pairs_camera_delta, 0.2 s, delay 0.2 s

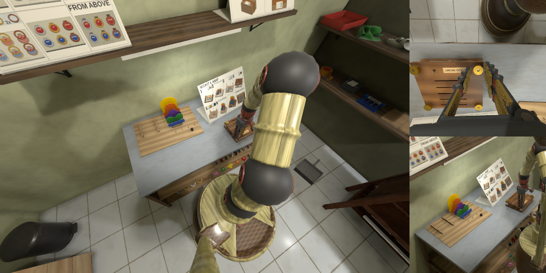R 236 -17 944, 0 53 85, -86 43 -27, 34. Base. Camera 874, 0 -53 -85

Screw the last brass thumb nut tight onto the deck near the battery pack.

position x=+0 y=+0 z=+0 rotation rx=+0.0 ry=-29.3 rz=-47.2
